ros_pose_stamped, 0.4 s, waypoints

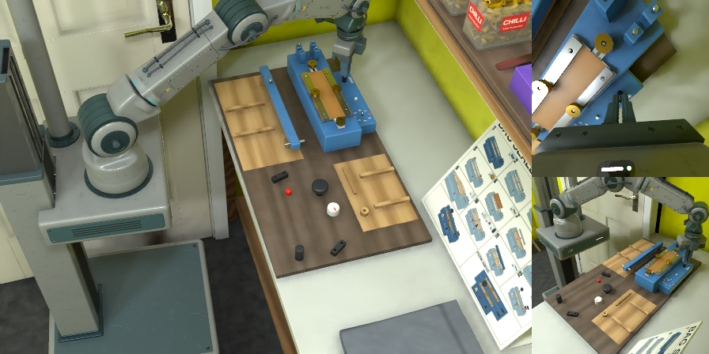R 683 247 94, 0 0 -100, 58 82 0, 5. Camera 217 -1179 1383, 11 64 -76, 98 -17 0
pose: {position: {x: 0.6832, y: 0.2468, z: 0.0938}, orientation: {x: 0.303, y: 0.953, z: -0.001, w: 0.000}}
gripper: {position: 0.0053}

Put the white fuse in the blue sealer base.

pose: {position: {x: 0.6834, y: 0.2468, z: 0.0887}, orientation: {x: 0.303, y: 0.953, z: 0.000, w: 0.001}}
gripper: {position: 0.0002}
